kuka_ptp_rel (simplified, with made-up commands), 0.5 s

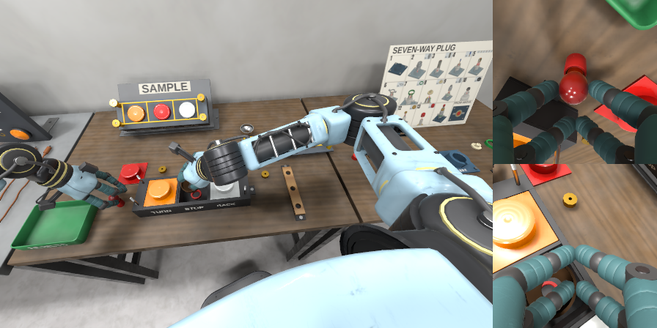R joints 77 38 -92 129 36 -71 144, 451 -5 98, 59 33 -73, 64 -75 18, 0, tips 18 -6 130, 19 7 130, -19 8 131, -19 -7 131. L joints 83 58 -92 98 -81 68 55, 502 210 54, 6 -34 -94, 95 31 -6, 23, tips 19 19 131, 19 -21 131, -19 -6 131, -19 8 132. Torso joints 688. Base. Camera 121 -29 530, 54 -24 -80, -41 -91 0

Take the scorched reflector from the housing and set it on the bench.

R: PTP_REL {A1 5.35, A2 -1.05, A3 3.52, A4 -14.92, A5 12.38, A6 7.55, A7 -13.12}
L: PTP_REL {A1 0.04, A2 -0.04, A3 0.02, A4 -0.06, A5 0.04, A6 0.07, A7 -0.01}
L: GRIP(1.5)
L: SET_thumb({thumb_x -0.9, thumb_y -32.3, thumb_z -22.3})
L: SET_index({index_x 0.0, index_y 44.1, index_z -38.3})
L: SET_middle({middle_x 0.0, middle_y 40.1, middle_z -44.4})
L: SET_ring({ring_x 0.0, ring_y -40.4, ring_z -44.6})
